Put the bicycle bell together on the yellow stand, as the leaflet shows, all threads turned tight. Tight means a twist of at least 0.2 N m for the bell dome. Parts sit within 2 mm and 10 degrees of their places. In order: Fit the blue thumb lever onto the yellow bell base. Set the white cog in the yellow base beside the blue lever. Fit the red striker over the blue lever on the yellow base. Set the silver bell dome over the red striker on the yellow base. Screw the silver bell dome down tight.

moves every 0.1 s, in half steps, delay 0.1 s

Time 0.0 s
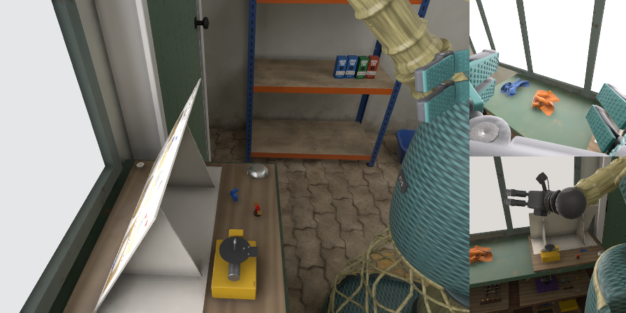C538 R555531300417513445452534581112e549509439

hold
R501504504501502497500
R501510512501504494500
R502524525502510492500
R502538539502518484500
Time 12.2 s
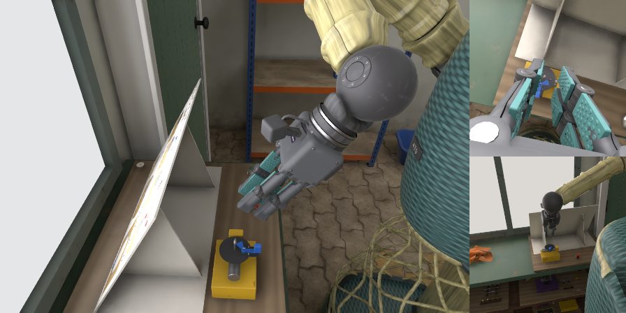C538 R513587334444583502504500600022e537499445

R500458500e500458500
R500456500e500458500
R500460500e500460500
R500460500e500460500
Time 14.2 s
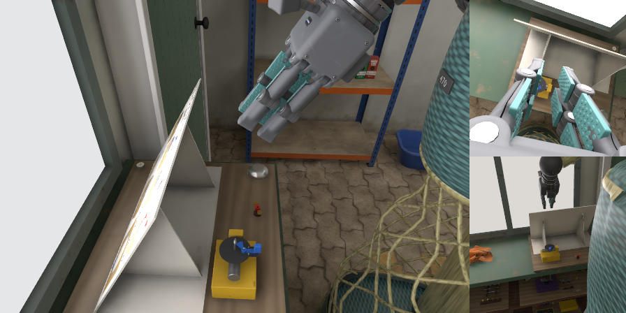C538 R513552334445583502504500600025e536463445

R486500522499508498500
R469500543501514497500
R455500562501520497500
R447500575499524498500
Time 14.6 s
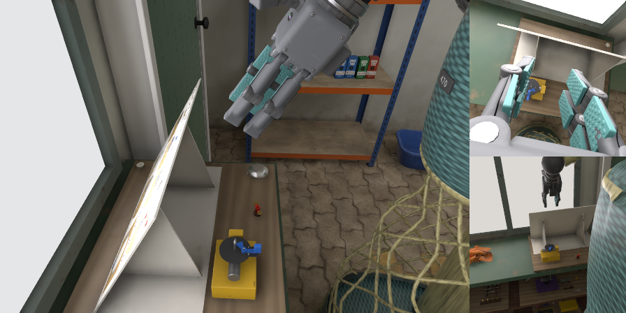C538 R506552343446584508515500599044e537464451

R442502582499526498500
R440504583501528497500
R439508582501528497500
R440510579501528497500
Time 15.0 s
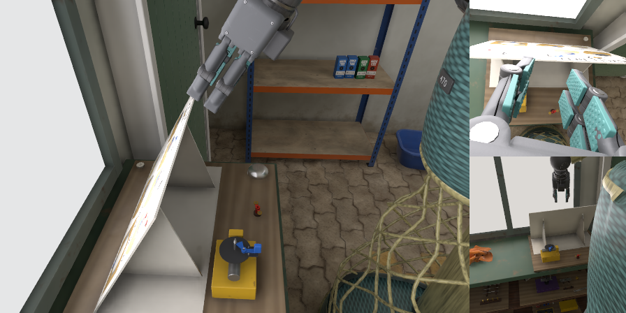C538 R493554361451585518535500594044e538466463

R439514582501528497500e500520543
R441518581500528500500e498524540
R440524579500528500500
R440530576499526498500
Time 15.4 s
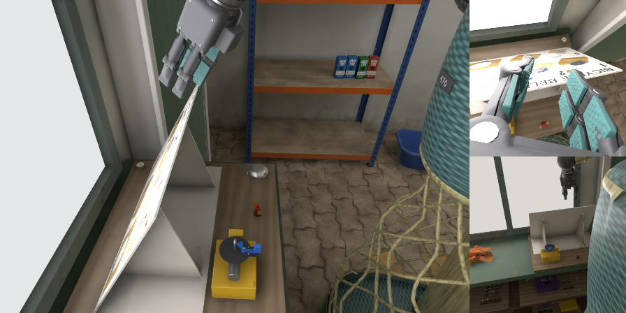C538 R480558379457586527554500584044e538471472

R443536572499526498500
R443544570499528498500
R444550567500528500500
R446558560500526500500
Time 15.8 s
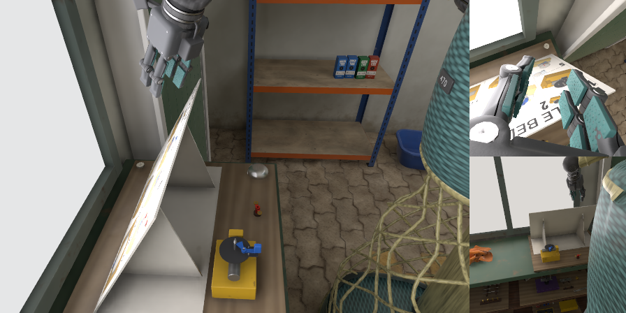C538 R467567394465587534570500571044e535478477

R450568555499524498500
R453574548500516500500
R457578543
R463580535e481556511
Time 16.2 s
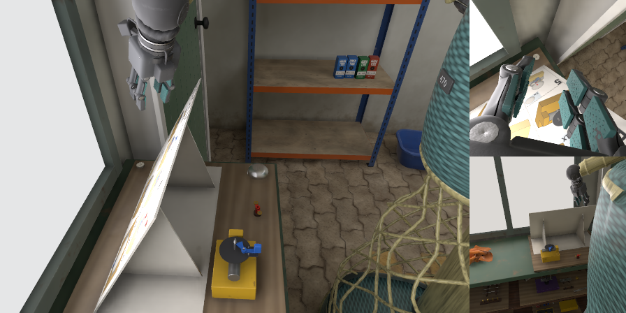C538 R456583406471588538579499562044e531488478

R467576527500500500500e481554508
R473570521
R478560515
R481558511
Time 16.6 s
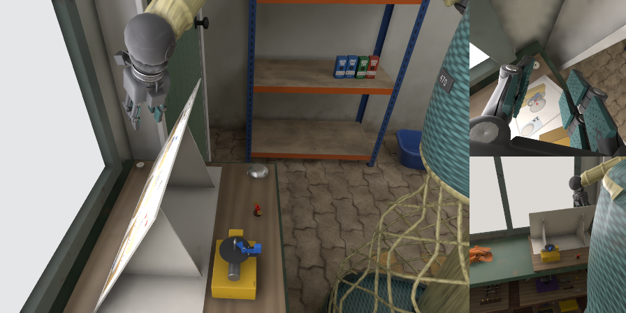C538 R449599411471588538579499561044e527499479

R482558510
R482556510
R484550508
R492538506
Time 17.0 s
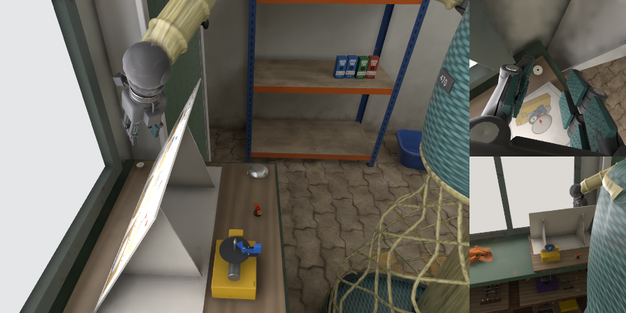C538 R445611413471588538579499561044e525507477

R495522503
hold
R499502498
hold
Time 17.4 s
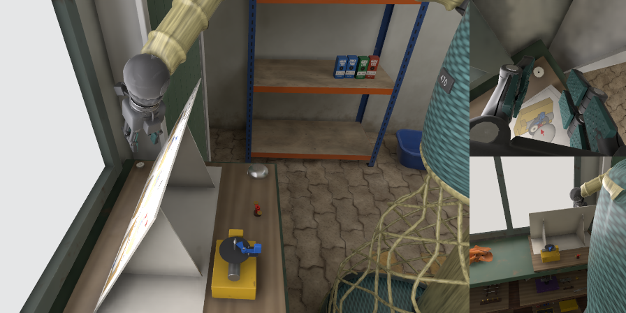C538 R444615414471588538579499561044e524508477

hold
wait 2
R498508504501500502483
R493516507501502502500
R488528511501506502500
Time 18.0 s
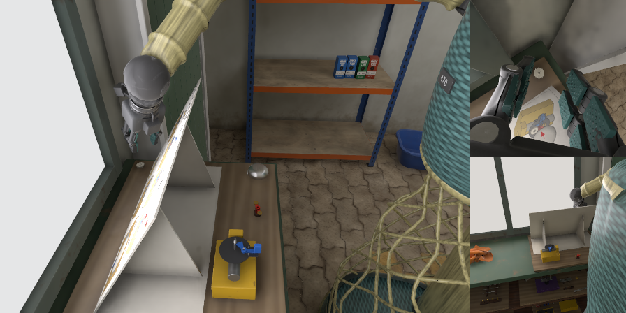C538 R443616414470587539579500561028e524510477

R481536515502508503500
R481542518504506502500
R482542517504506502500
R483538514
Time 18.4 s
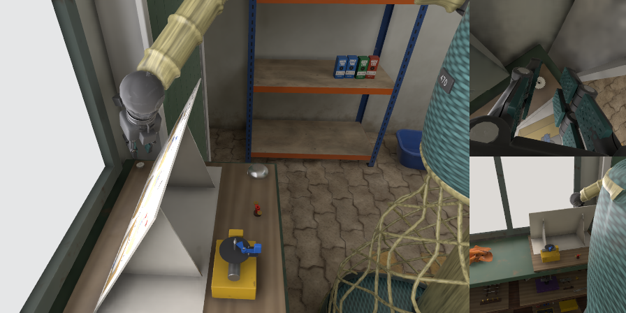C538 R439625418471586542582500557027e522516474

R483536511
R488532508
R492528506
R497522502
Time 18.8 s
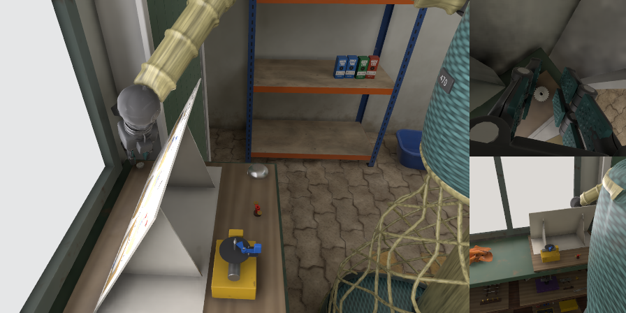C538 R436633420471586542583500556027e521521473

R498514501
R500506500
hold
hold
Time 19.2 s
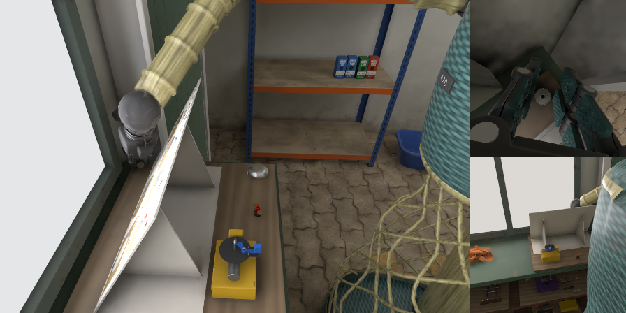C538 R436635420471586542583500556027e520523472

R500500500500500500482
hold
hold
hold
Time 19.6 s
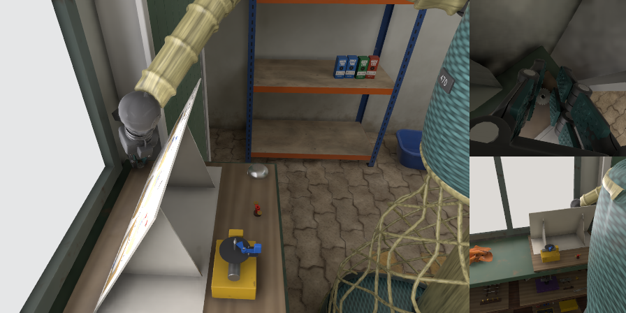C538 R436635420471586542583500556017e520523472

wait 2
R503486498
R505470497
R511452495
R519440492
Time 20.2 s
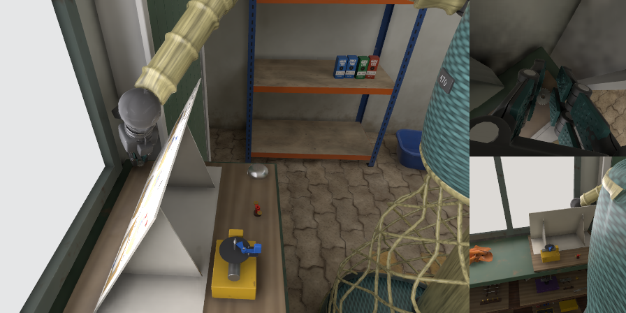C538 R437630420471586542583500556017e521518474

R523428487
R525418483
R527408479500490500500
R528406477500478500500
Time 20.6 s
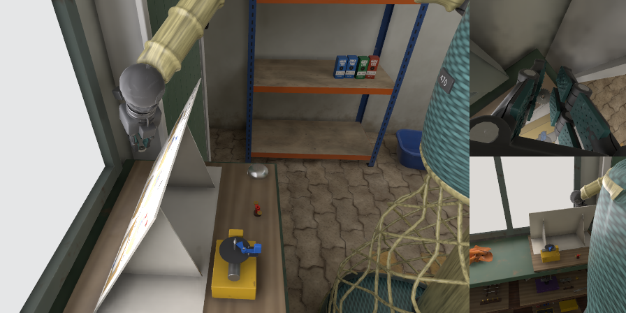C538 R442614417470586542582500558017e525506477

R528416477499472498500
R528426477501466497500
R525434476502464499500e530458533
R527436475500464500500
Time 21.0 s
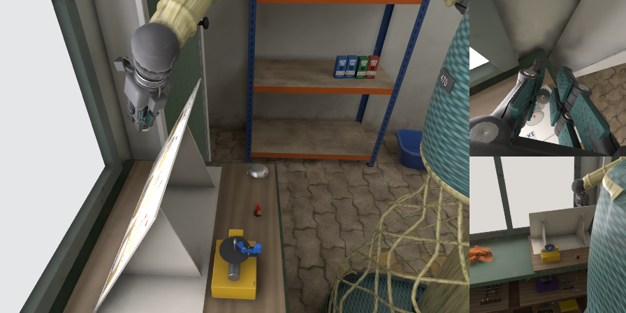C538 R448596412461586534566500575017e531494483

R528438474499462498500
R530442473499462498500
R530444470500464500500
R531446467500464500500
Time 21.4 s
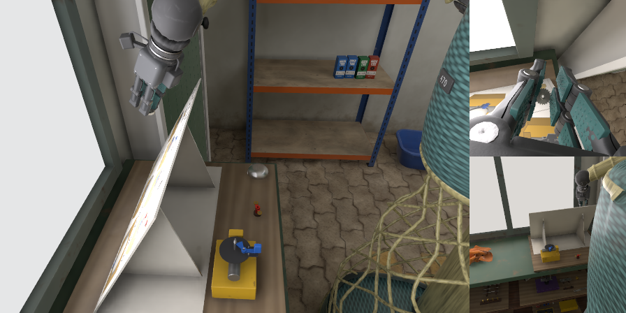C538 R455583406453586522542500591017e538486490

R534448465499464498500
R538452463499464498500
R539456462500462500500
R541460458500462500500
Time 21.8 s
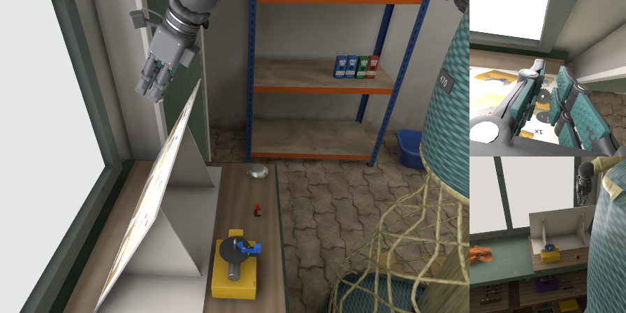C538 R463571398449586508516500599017e543480495

R542464455499464498500
R544470451499464498500
R545478448500462500500e508500512
R546482447500462500500
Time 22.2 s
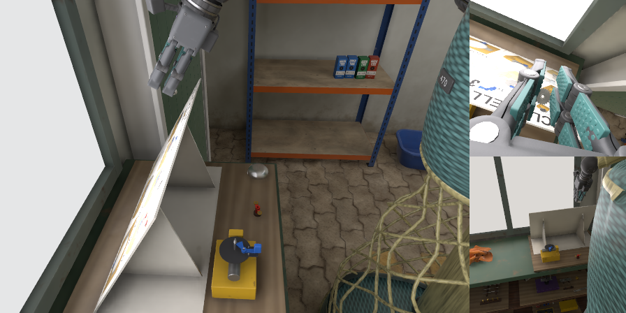C538 R473564388449586493487500599017e546478497

R548490446499464498500
R547496444499464498500
R545506445500464500500
R544512444500462500500
